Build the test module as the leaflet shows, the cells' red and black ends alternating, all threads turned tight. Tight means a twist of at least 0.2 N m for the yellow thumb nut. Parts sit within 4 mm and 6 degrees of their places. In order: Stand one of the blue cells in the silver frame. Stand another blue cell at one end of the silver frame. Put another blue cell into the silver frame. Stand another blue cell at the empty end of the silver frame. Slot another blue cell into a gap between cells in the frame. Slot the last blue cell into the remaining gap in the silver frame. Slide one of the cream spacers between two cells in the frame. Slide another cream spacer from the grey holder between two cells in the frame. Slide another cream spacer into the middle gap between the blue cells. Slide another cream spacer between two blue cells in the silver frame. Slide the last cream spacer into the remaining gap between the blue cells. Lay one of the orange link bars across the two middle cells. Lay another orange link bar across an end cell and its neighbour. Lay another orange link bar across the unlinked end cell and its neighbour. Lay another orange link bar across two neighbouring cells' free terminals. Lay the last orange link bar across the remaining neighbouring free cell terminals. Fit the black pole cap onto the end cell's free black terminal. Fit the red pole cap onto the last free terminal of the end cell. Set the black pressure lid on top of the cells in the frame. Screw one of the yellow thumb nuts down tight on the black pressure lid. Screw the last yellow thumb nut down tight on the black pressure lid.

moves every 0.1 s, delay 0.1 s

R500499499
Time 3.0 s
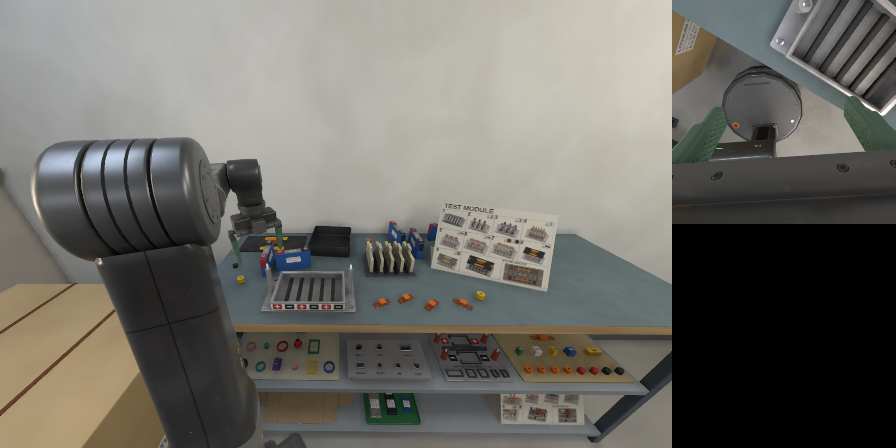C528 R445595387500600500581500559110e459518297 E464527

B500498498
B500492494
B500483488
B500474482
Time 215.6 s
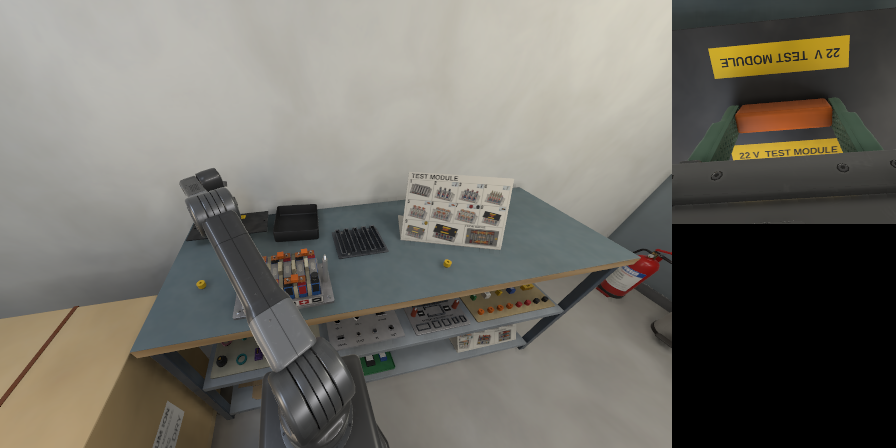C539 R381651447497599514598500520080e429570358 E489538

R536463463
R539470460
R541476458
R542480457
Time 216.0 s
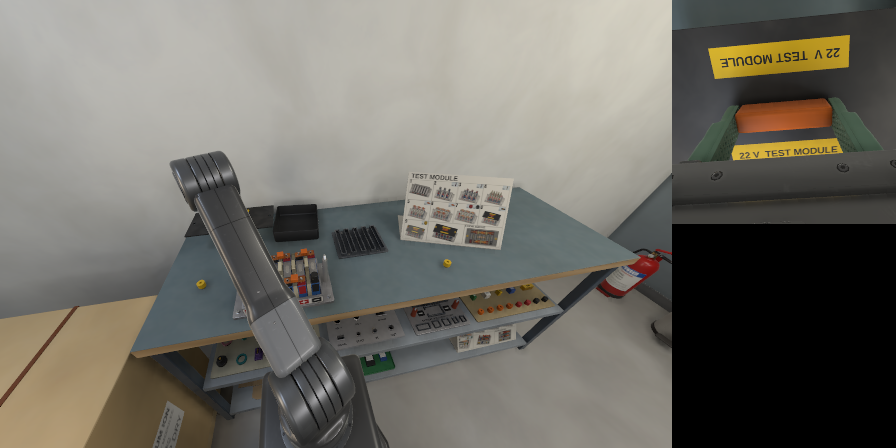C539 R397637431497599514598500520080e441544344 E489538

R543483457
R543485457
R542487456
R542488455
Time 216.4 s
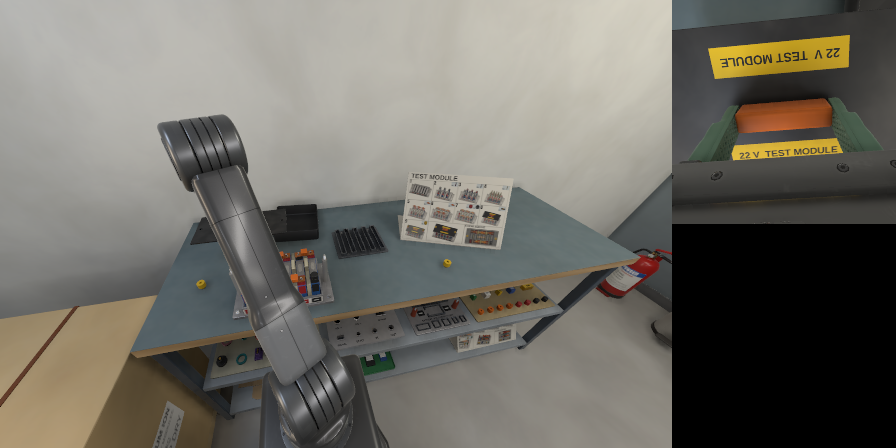C539 R415631413497599514598500520080e455527329 E489538

R543490455
R544492456
R544494456
R543495456
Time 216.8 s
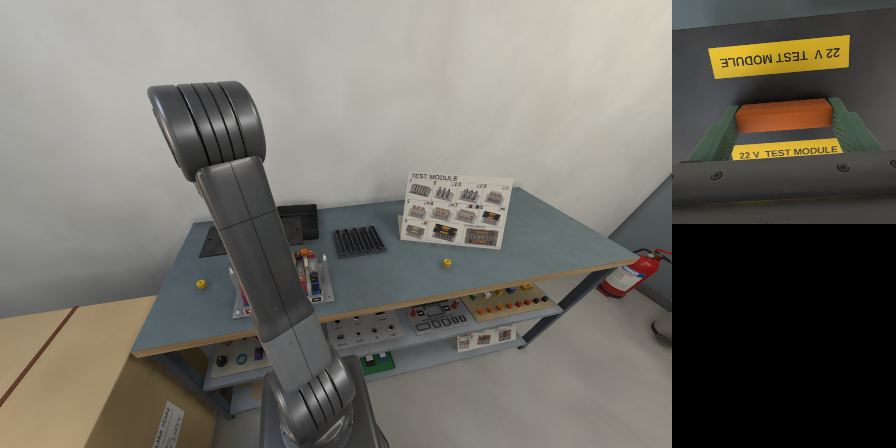C539 R433627394497599514598500520080e469517313 E489538

R542498456
R539501459
R530504469
R519506480
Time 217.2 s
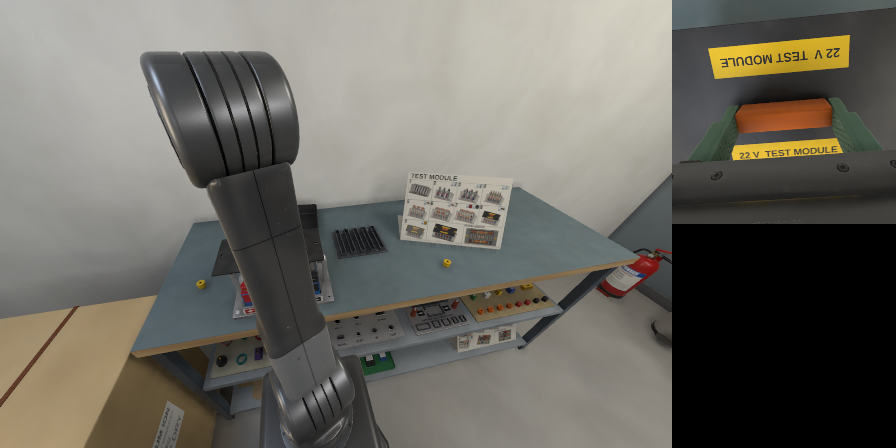C539 R451628376497599514598500520080e479512299 E489538

R509504491
hold
R500499500
hold
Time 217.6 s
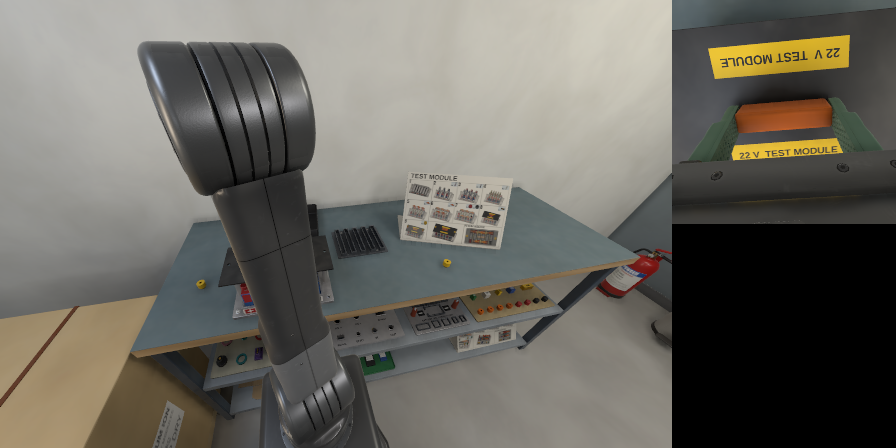C539 R454629373497599514598500520080e481512298 E489538

hold
hold
R500500500
R500502499
R500504499
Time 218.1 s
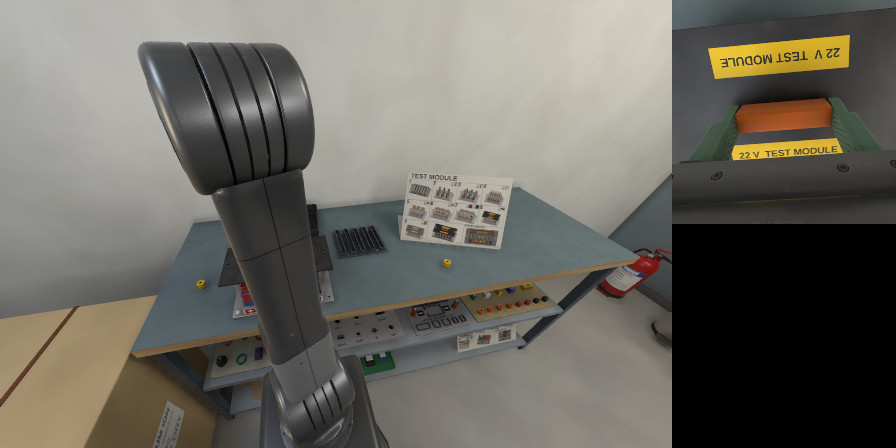C539 R454630373497599514598500520080e480512299 E489538

R500504499
R501504499
R501504499
R500504499
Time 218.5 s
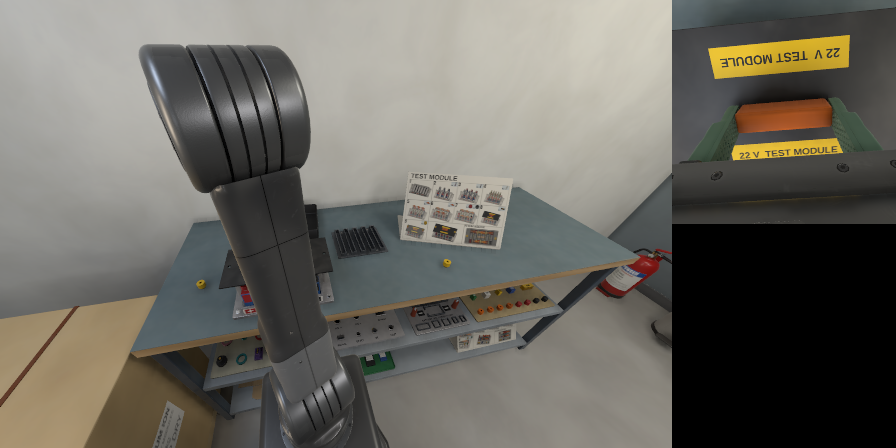C539 R454632373497599514598500520080e479513300 E489538

R500504499
R500504500
R501504500
R501504500
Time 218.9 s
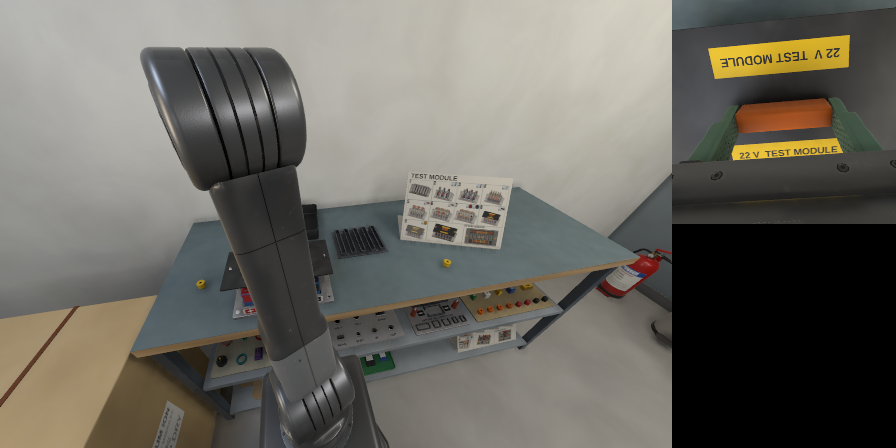C539 R454635373497599514598500520080e478513302 E489538

R501504499
R500504499
R500503499
hold
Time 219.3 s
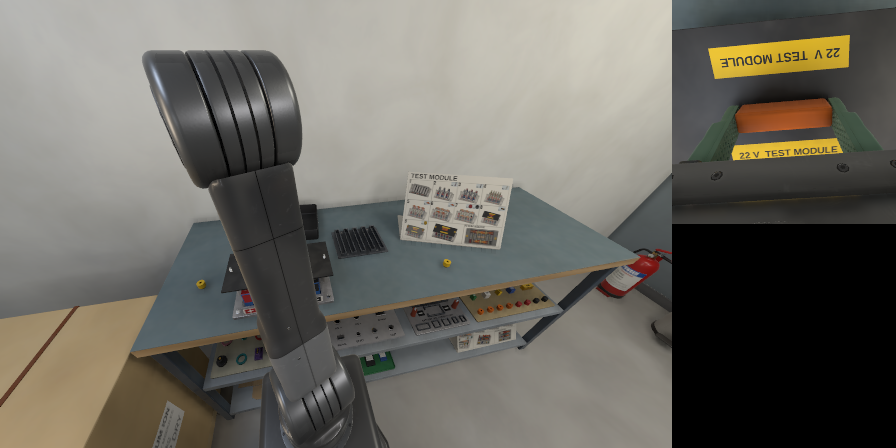C539 R454637373497599514598500520080e477513303 E489538

R501500499
hold
hold
R500499500
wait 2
R501499499
hold
R500499500
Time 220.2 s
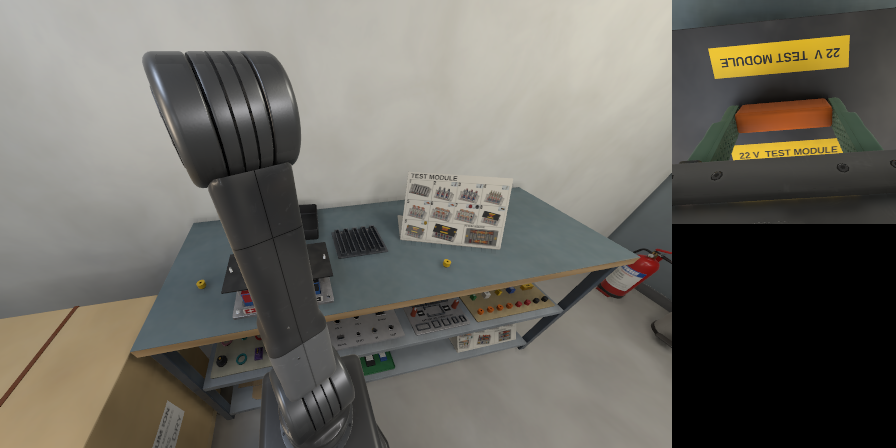C539 R454637373497599514598500520080e477513303 E489538

hold
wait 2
R501500499500500500512
hold
hold
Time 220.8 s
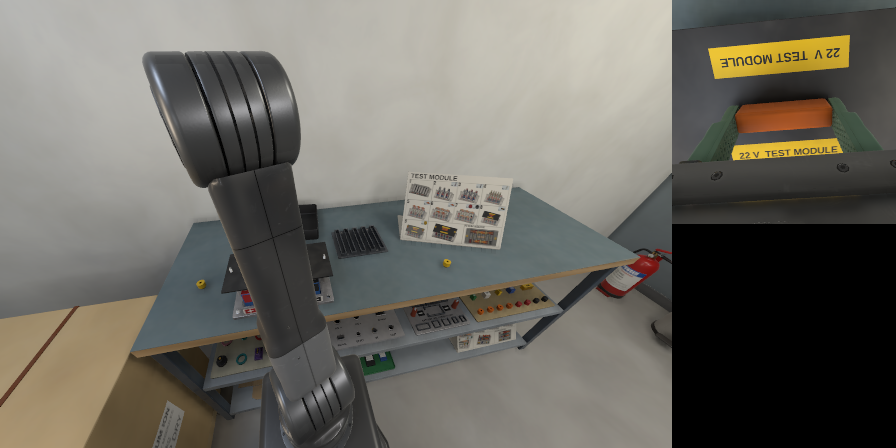C539 R454637373497599514598500520080e477513303 E489538

hold
R500499500
R500491500
R501481499
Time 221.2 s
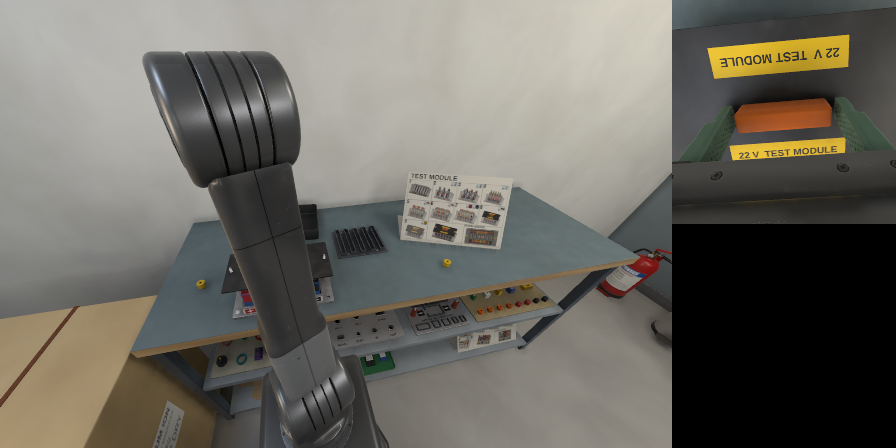C539 R454637373497599514598500520092e477513302 E489538

R499470499500499500500
R495464499500497500500
R482469500499490500500
R466478500498481500460
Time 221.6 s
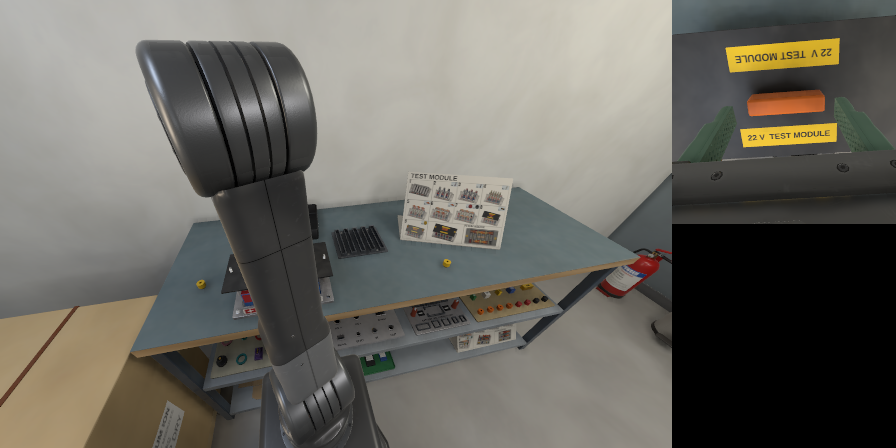C539 R452624373497599514597500524092e482512295 E489538

R452491501498474499460
R444501501497471498460
R442509501497469498500
R443514501498469499500
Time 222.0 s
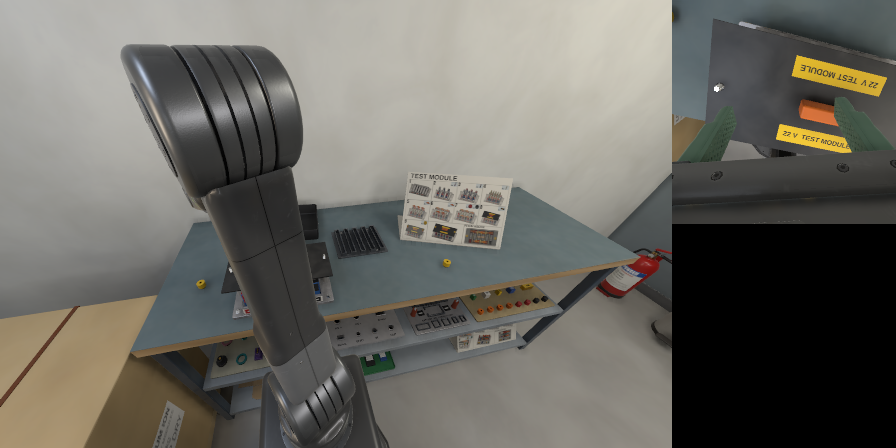C539 R431621373495600508580499560092e472514303 E489538

R445518501498470499500
R446521501498471498500
R448525502498471498500
R450529501499472498479
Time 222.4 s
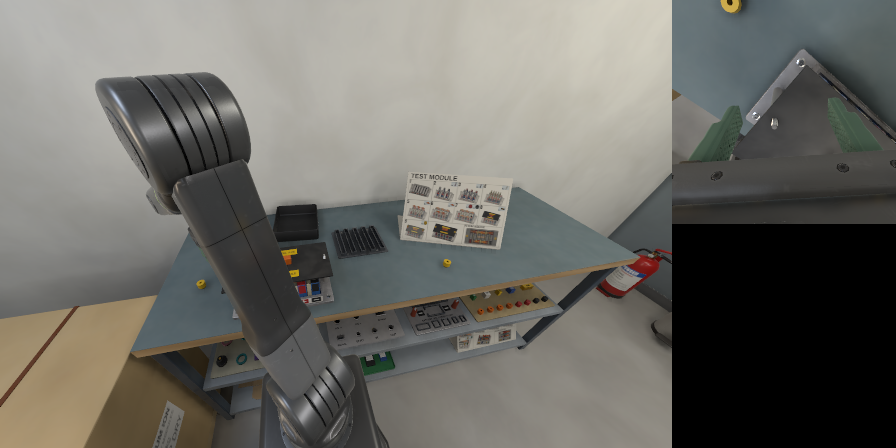C539 R406629373496600502546500589058e454521313 E489538

R453533501500474499500
R457537501500476499500
R464541501500480499500
R472544501500484499500
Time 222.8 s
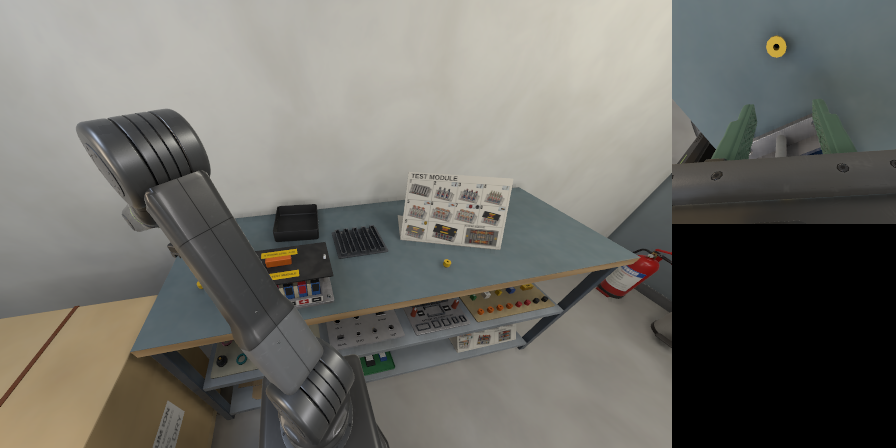C539 R386645374499600500509500600048e436532320 E489538

R483538501500490500500
R493528500500495500500
R499514499
R501504499
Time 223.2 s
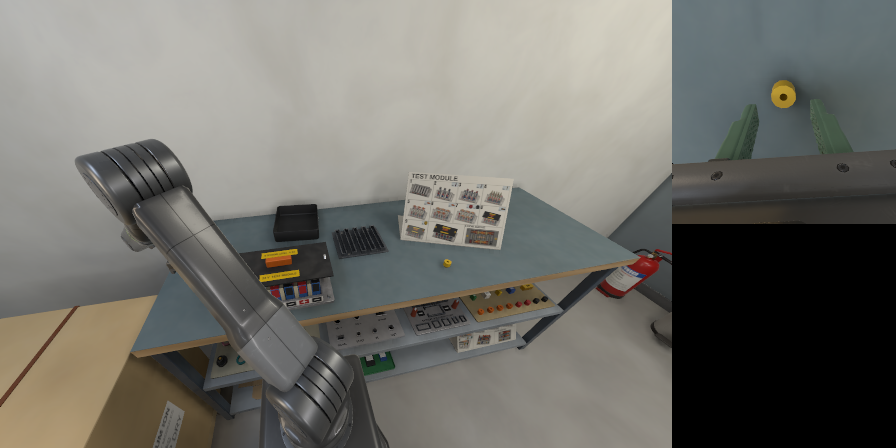C539 R380660374500600500495500600048e428540324 E489538

hold
hold
R500508500500502500500
R500517500500504500500
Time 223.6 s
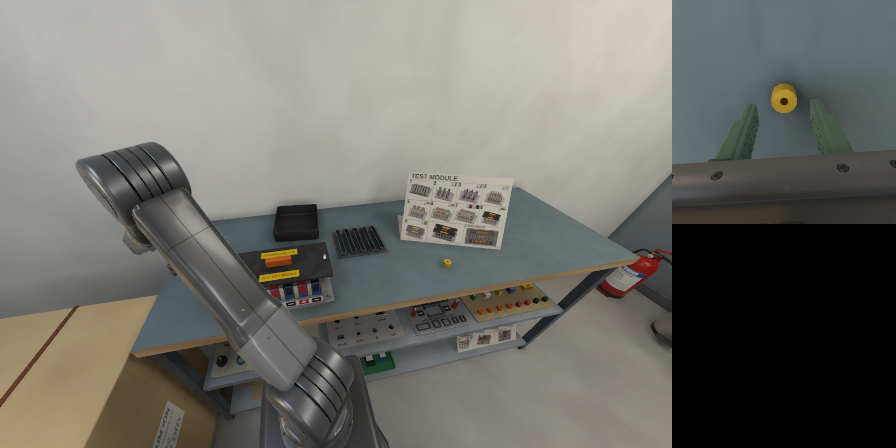C539 R379661374500600500496500600048e427541324 E489538

R501520499
R501517499
R501510499
hold
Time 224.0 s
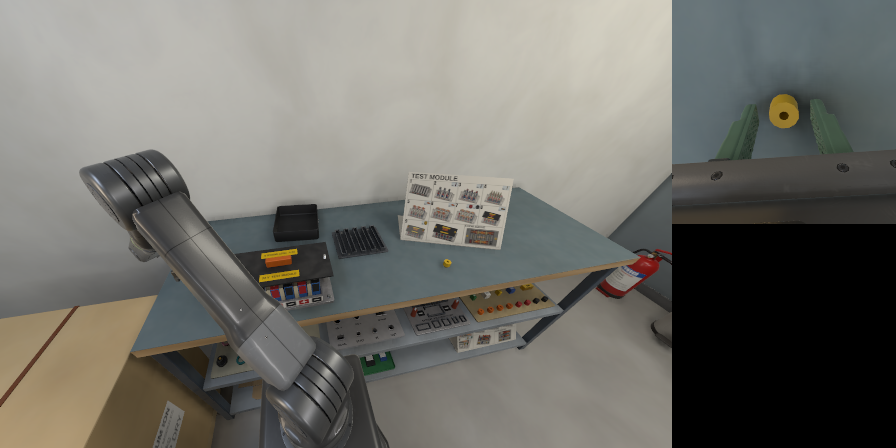C539 R379669374500600500499500600048e424545326 E489538

hold
R501498499500500500472
hold
hold
hold
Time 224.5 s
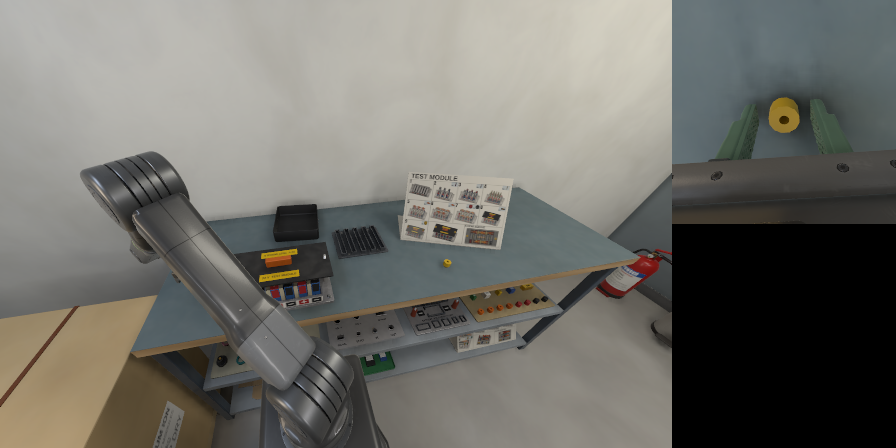C539 R379669374500600500499500600038e424545326 E489538

hold
hold
hold
R501499500500500501494
hold
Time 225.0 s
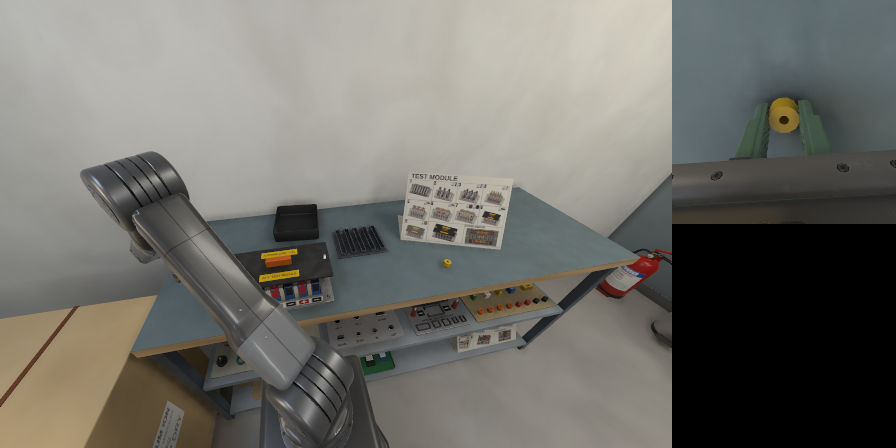C539 R379669374500600500499500600026e424544326 E489538

hold
hold
R502487499
R503473499501499500500
R508458497501496500500
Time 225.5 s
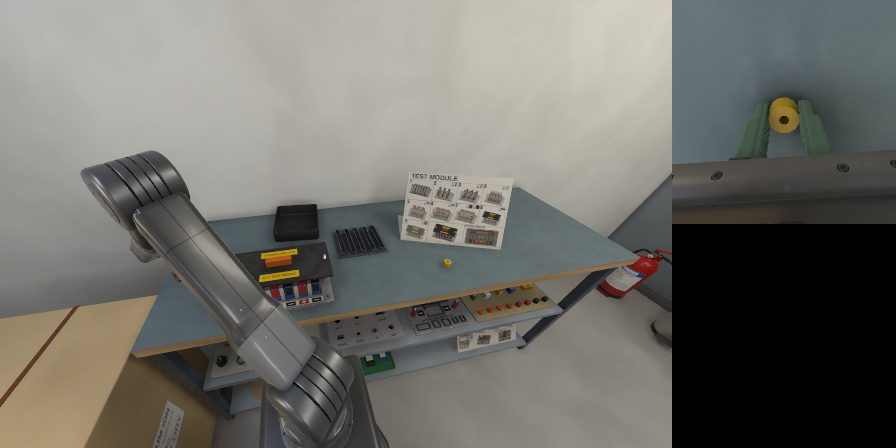C539 R380666374500600500499500600026e427541325 E489538

R515448495500492500500
R526445493500486500500
R535449491500481499500
R543455489500476499500
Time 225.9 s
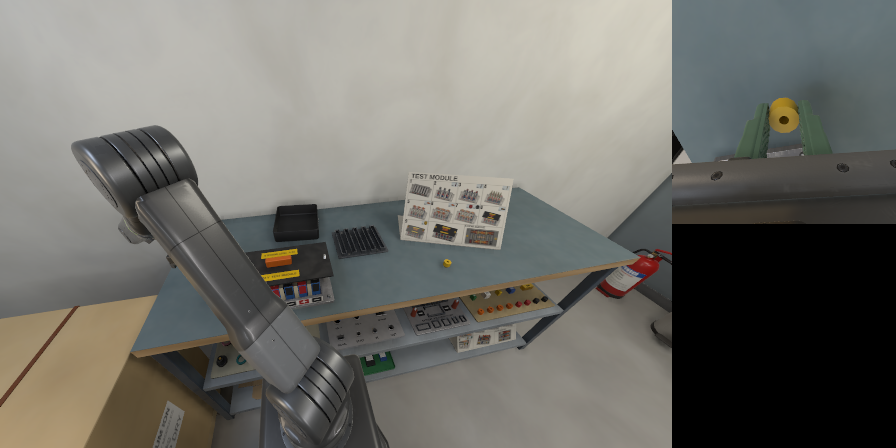C539 R388644372499600501483499598026e442528317 E489538

R547460488500473499500
R550466487500471500500
R550472487500471500500
R541480490500477499500
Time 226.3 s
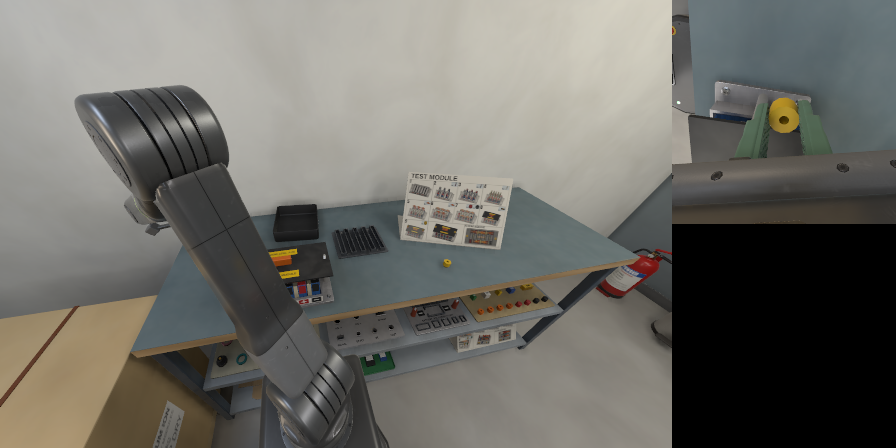C539 R408628367499600501445499583026e461517307 E489538

R528488493500484499500
R514495497499492499500
R505499499
R501500500500499500500
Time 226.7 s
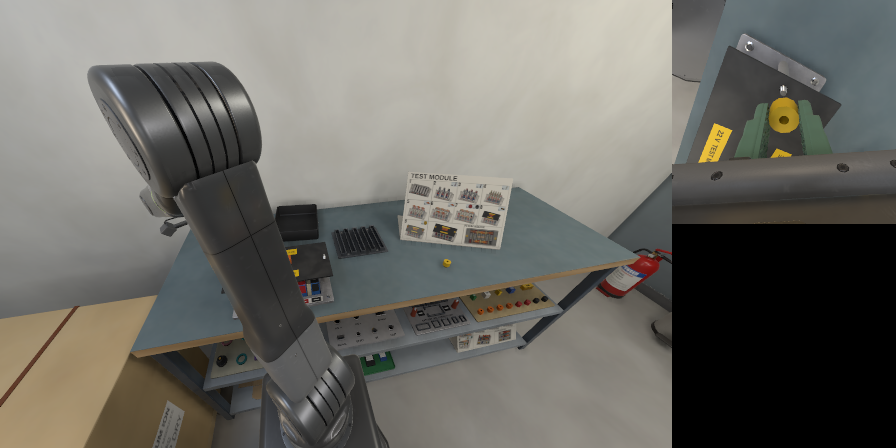C539 R418623365500600500429500571026e466515304 E489538

hold
hold
R500509499
R500517499
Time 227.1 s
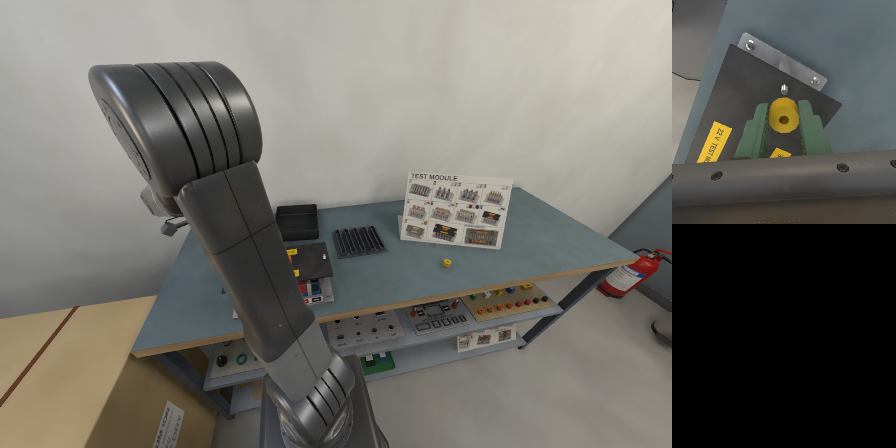C539 R418624365500600500429500570026e466515304 E489538

R500520500
R500517500
R501513500
R501508499
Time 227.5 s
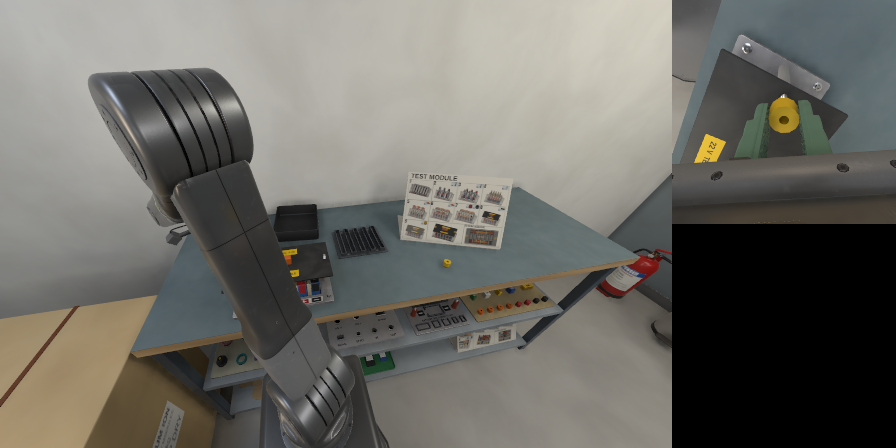C539 R417632365500600500429500570026e462517307 E489538

hold
hold
hold
R501502500
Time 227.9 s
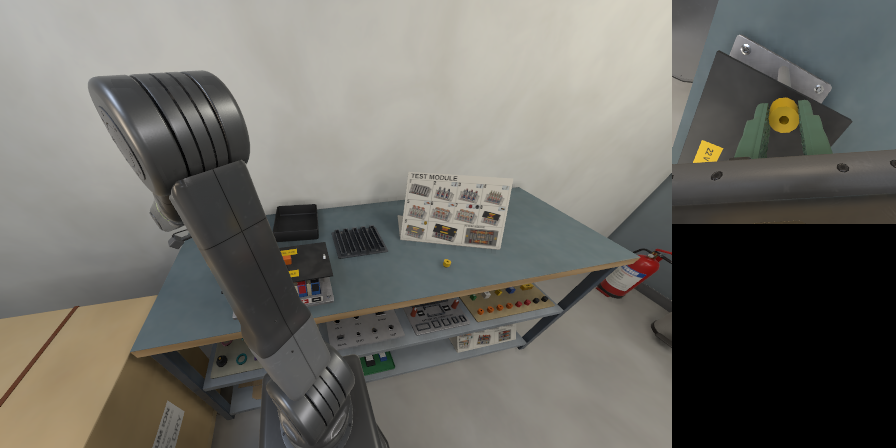C539 R418633365500600500429500570026e462517307 E489538

R501505500500504500500
R501504500500523500500
R500501499500542500500
R500501499500551500500
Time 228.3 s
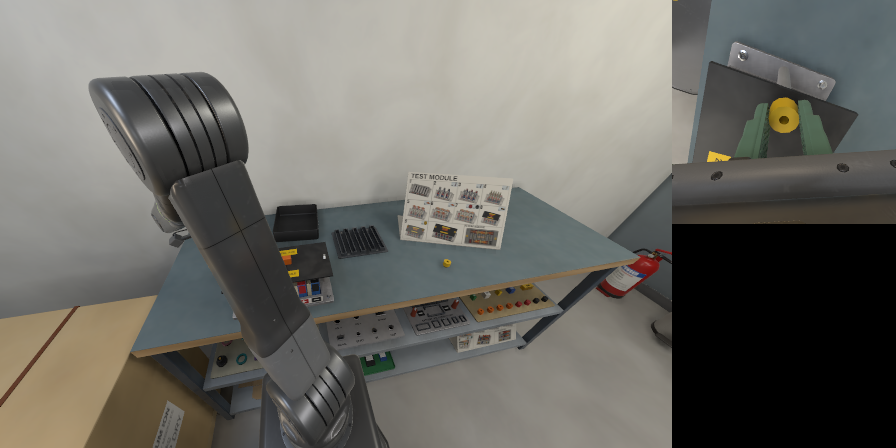C539 R417635365500600500455500589026e461518308 E489538

R500501499500553501500
R500501499500553501500
R500501499500553500500
R500501499500554500500
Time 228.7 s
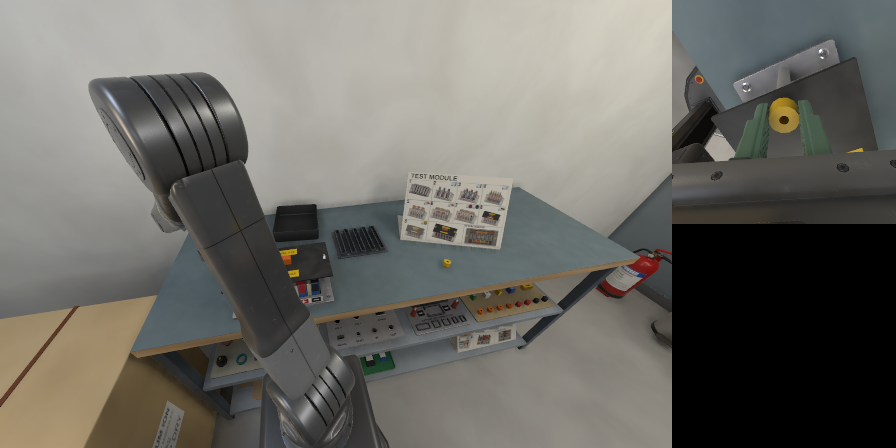C539 R417635365500600500531500595026e461518308 E489538

R500501499500554501500
R500501499500553501500
R500501499500553500500
R500501499500554501500
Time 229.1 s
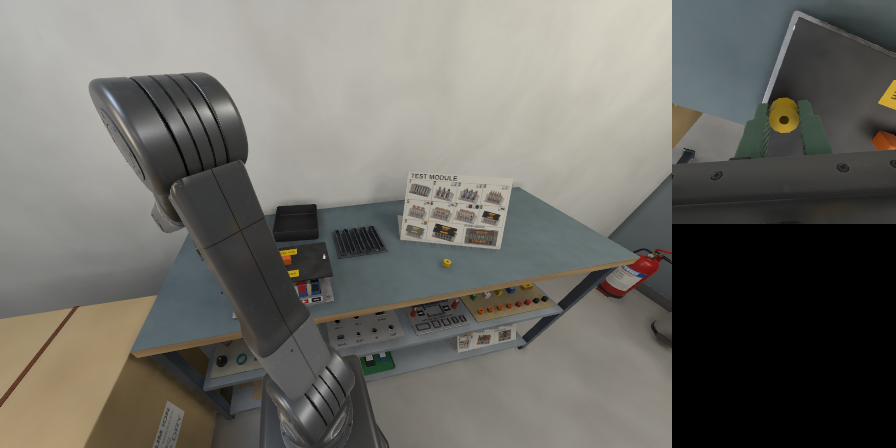C539 R417635365500600500590500544026e461518308 E489538

R500501499500554501500
R500501499500553500500
R500501499500553501500
R500501499500554501500
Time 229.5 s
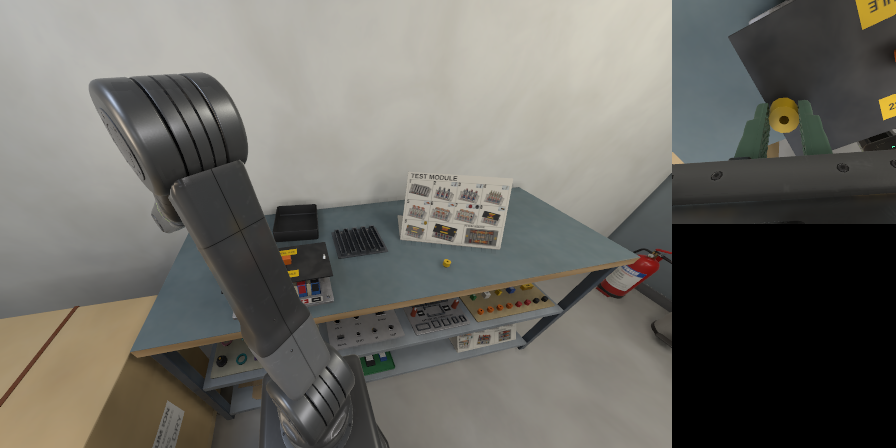C539 R418635365500600500594500466026e461518308 E489538

R500501499500554501500
R500501499500553501500
R500501499500553501500
R500501499500553501500
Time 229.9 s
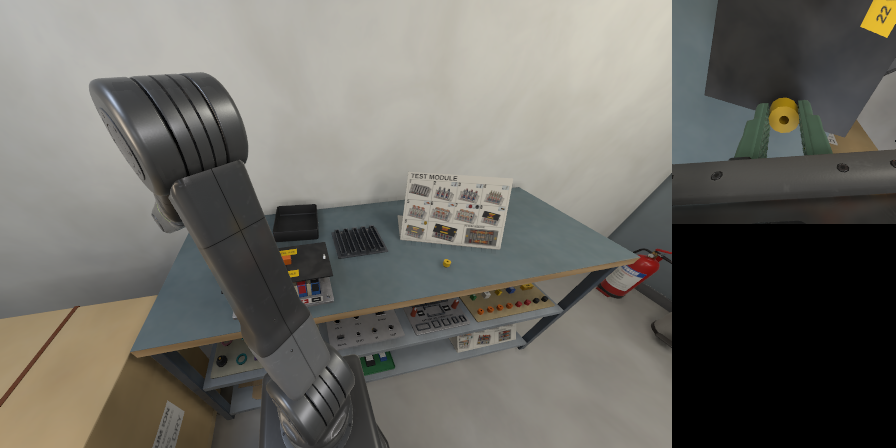C539 R418635365500600500542500409026e461518308 E489538

R500501499500554501510
R500501499500554501507
R500501499500550501500
R500501499500531501500
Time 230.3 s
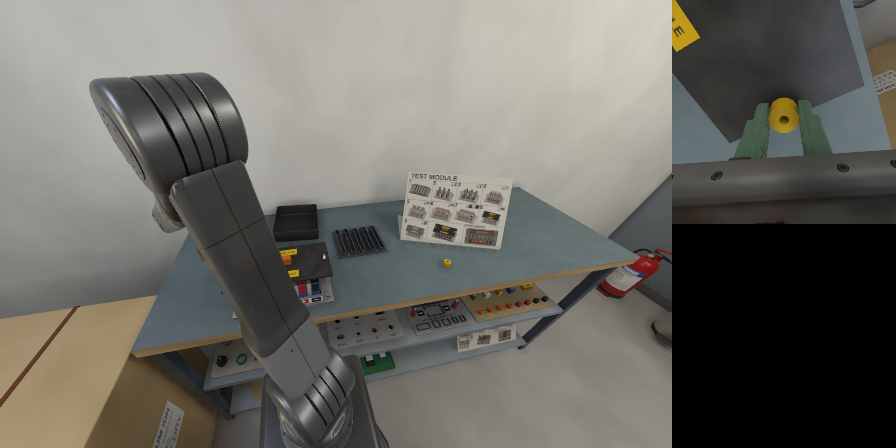C539 R418635365500600500466500406033e461518308 E489538

R500500499500511500500
hold
hold
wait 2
R501499500501477500500
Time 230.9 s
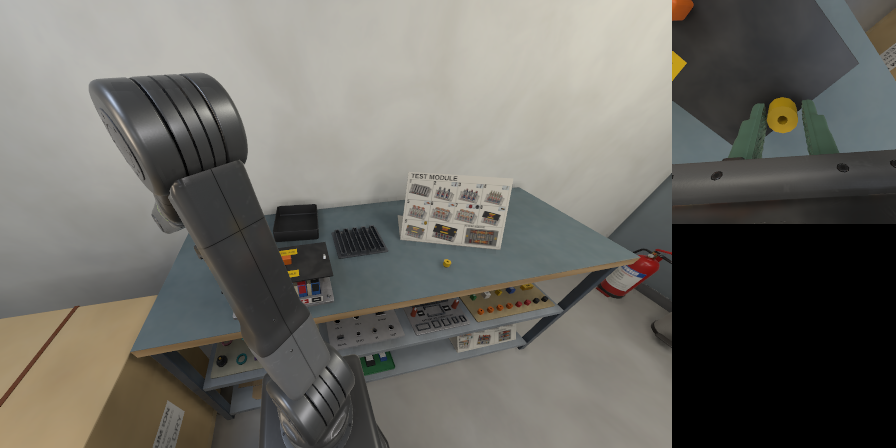C539 R418635365500600500457500410033e461518308 E489538

R501499500501454500500
R501500499500446500500
R501500499500445500500
R502499500500445500500
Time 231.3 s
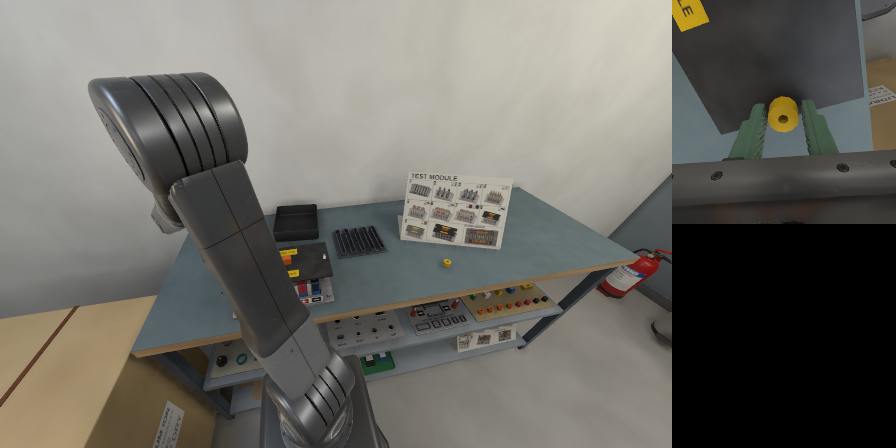C539 R418635365500600500520500402033e461518308 E489538

R502499500500445500500
R501500499500445500500
R501500499500445500500
R501499500500445500500
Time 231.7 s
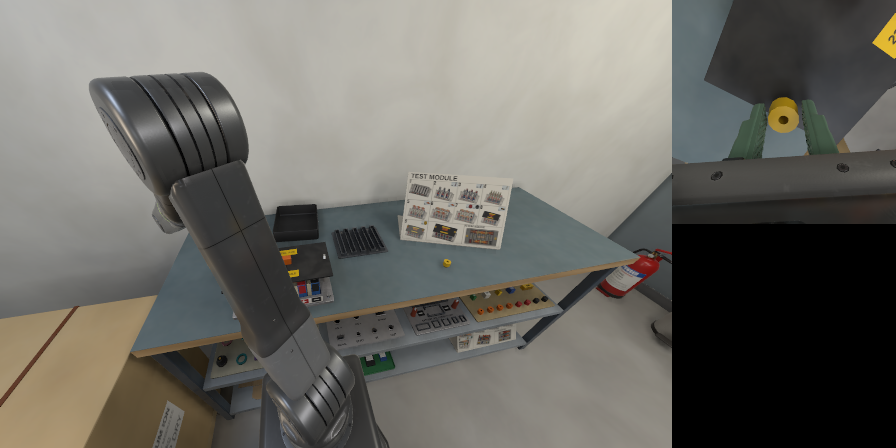C539 R418635365500600500586500448033e461518308 E489538

R501499500500445500500
R501500499500445500500
R501500499500445499500
R501499500501446500500
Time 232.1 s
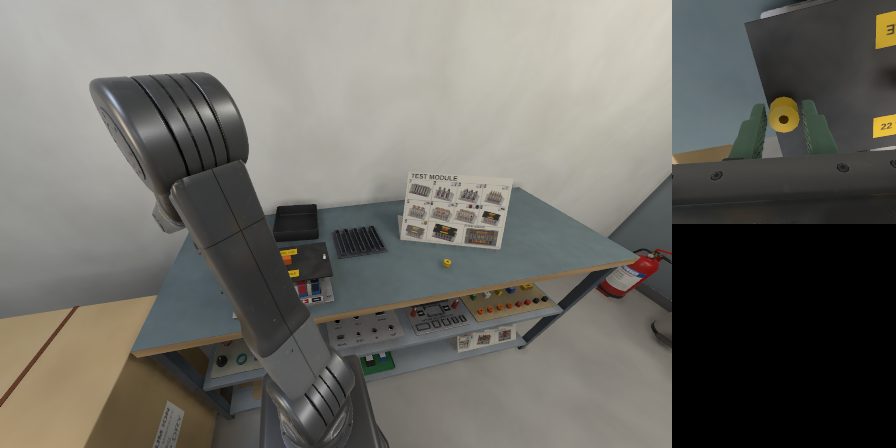C539 R418635365500600500596500528033e461518308 E489538

R501499500500445500500
R501499499500445500500
R501500500500445500500
R501500500501445500500
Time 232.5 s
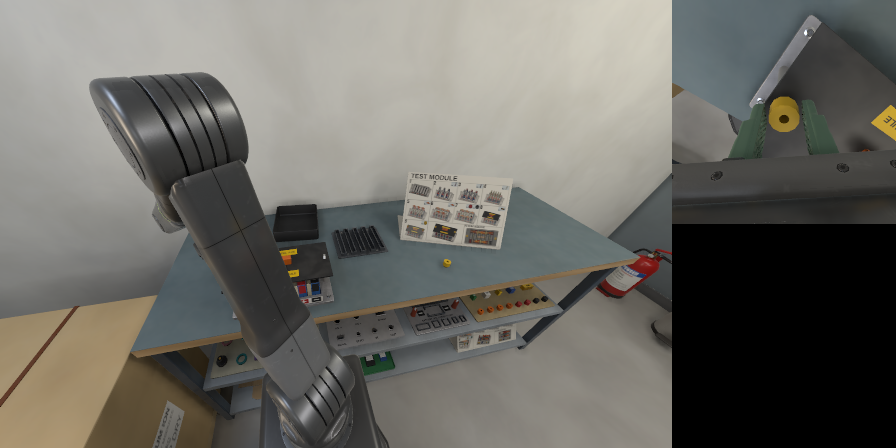C539 R418635365500600500544500590033e461518308 E489538

R501500499501445500500
R501499499500445500500
R501499500500445500500
R501500500500445500500
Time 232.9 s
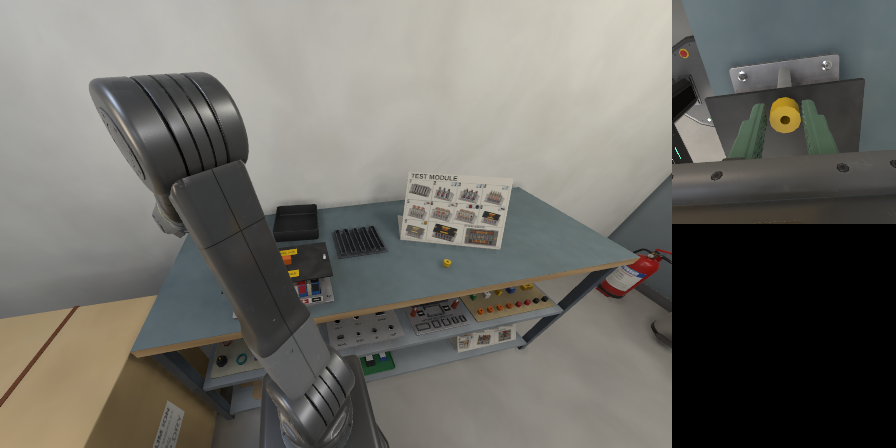C539 R418635365500600500464500593033e461518308 E489538

R501500499501445500500
R501499499501445500500
R501499499500445500500
R501499500500446500500
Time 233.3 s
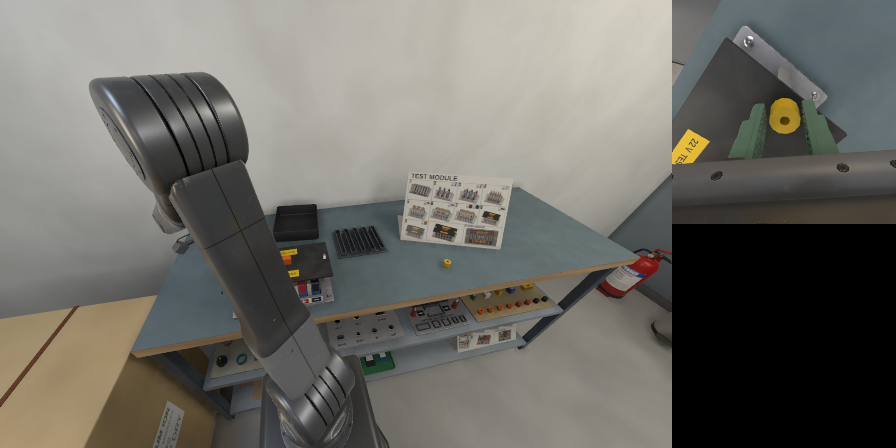C539 R418635365500600500407500536033e461518308 E489538

R501500500500446500485
R501499500501445500500
R501499499501448500500
R501499499500468500500
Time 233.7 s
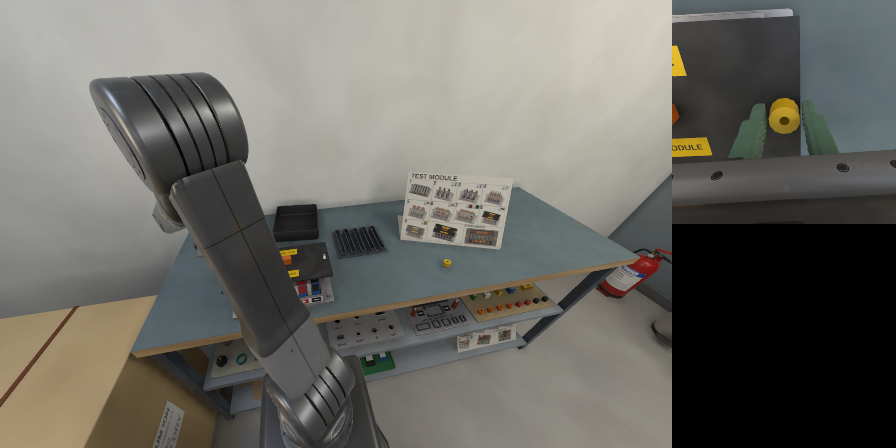C539 R418635365500600500410500457033e461517308 E489538

R501500499500493500500
R501500499500521500500
R501500499499543500500
R501500500500553500500
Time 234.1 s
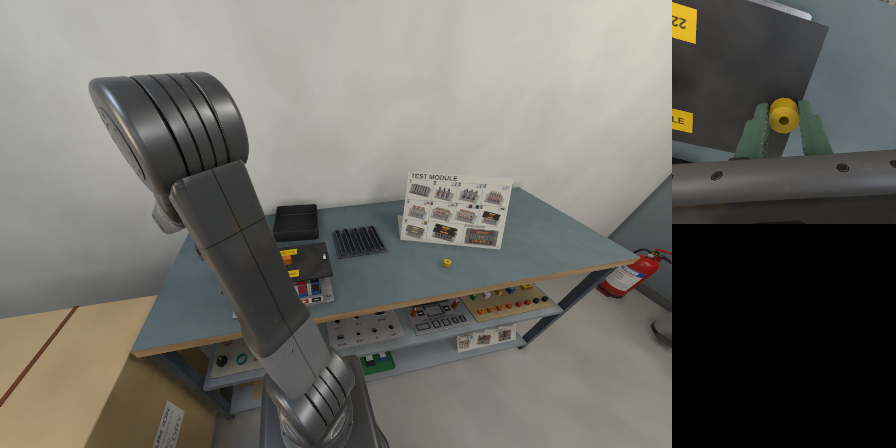C539 R418635365500600500408500461026e461517308 E489538

R501500500500555500500
R501500500500555501500
R501500500500555501500
R501500499500555501500
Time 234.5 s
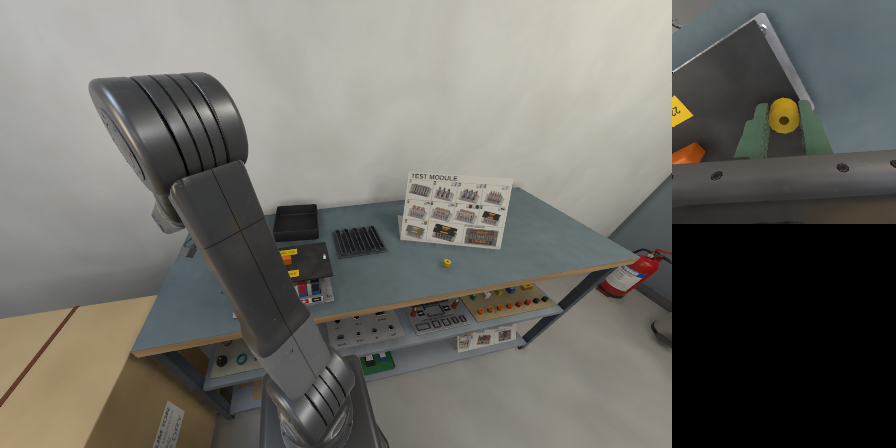C539 R418635365500600500409500541026e461518308 E489538

R501500499500555501500
R501500499500555501500
R502500499500555501500
R502500499500555501500
